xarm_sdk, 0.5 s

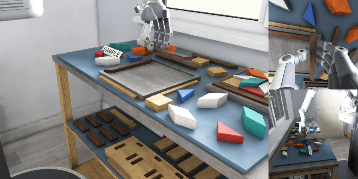R 591 -105 105, 6 1 -100, 99 9 6, 19, tips 0 -23 176, 30 19 178, 0 20 178, -30 20 178. Base. Camera -117 -844 375, 57 71 -42, 78 -63 0
arm.set_servo_cartesian([591.3, -105.1, 104.5, 176.4, -0.2, 95.0])
arm.set_gripper_position(107)
arm.move_thumb(0.0, -22.6, 175.8)
arm.move_index(30.3, 19.0, 178.1)
arm.move_middle(0.0, 19.9, 177.8)
arm.move_ring(-30.3, 20.1, 178.5)
base.move(0.0, 0.0, 0.0)

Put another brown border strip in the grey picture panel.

arm.set_servo_cartesian([599.6, -135.9, 97.3, 175.8, 0.2, 88.7])
arm.set_gripper_position(26)
arm.move_thumb(0.0, -14.1, 172.9)
arm.move_index(30.3, 13.3, 176.2)
arm.move_middle(0.0, 16.4, 176.8)
arm.move_ring(-30.3, 15.1, 177.1)
